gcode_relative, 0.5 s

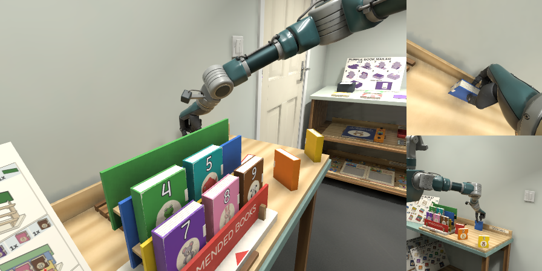R 694 -184 106, 4 -1 -100, 99 -12 4, 14, tips 15 26 124, 16 66 126, 6 44 74, -10 40 66, -21 39 59. Base. Camera 219 344 373, 59 -74 -34, -79 -61 -5

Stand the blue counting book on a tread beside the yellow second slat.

G91 G1 X0.1 Y0.2 Z-3.8 A0.0 B0.0 C0.0 S0.0
M100 (thumb) 1.1 5.3 -0.8
M100 (index) 1.0 -8.9 -1.4
M100 (middle) 0.1 -0.1 -1.1
